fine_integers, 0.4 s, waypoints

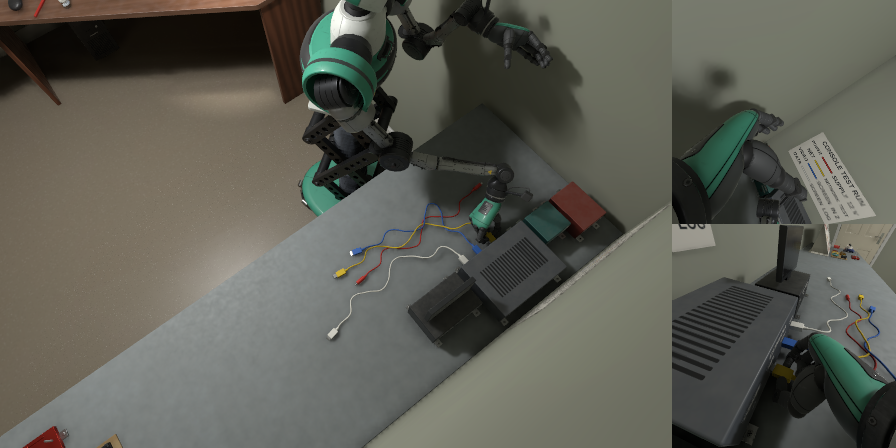R 544 -331 19, 38 -29 -88, -57 -82 2, 6, tips 18 32 107, 18 60 109, 7 45 62, -10 43 56, -22 42 51. L 475 9 437, 50 -86 -12, -85 -51 11, 96, tips 15 12 123, 21 -106 124, 4 -106 125, -13 -107 122, -28 -104 102. Base. Camera 324 -968 1465, -17 35 -92, 95 32 -6
54432,-33101,1947,27658,-8477,6911,550,1799,3192,10723,1793,6008,10875,658,4476,6239,-995,4268,5558,-2236,4186,5074,47498,920,43653,17183,-8667,14358,9600,1504,1201,12308,2109,-10569,12422,398,-10623,12529,-1253,-10684,12157,-2814,-10440,10220,0,0,0

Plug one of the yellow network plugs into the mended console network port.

55290,-33528,2112,27676,-8445,6936,0,2126,5606,9264,2409,3490,8983,656,4477,6228,-962,4190,5595,-2131,4135,5154,47564,811,43570,17163,-8792,14350,9600,1503,1201,12308,2111,-10569,12422,398,-10623,12529,-1255,-10684,12157,-2816,-10439,10221,-29,18,-3
